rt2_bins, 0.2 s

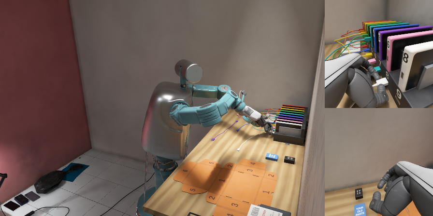R 547 -273 219, 54 30 -79, 49 -87 0, 3, tips 18 34 106, 18 60 108, 6 44 74. L 721 42 15, 57 -25 -78, -43 -90 -3, 4, tips 18 -33 107, 18 -59 108, 7 -45 63. Base. Camera 147 -1600 804, -9 94 -34, 100 8 -5

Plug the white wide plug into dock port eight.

0 128 128 128 128 128 128 246 128 128 128 128 128 128 128 128 128 128 128 128 128 128 128 255 128 128 128 128 128 128 128 128 128 128 128 128
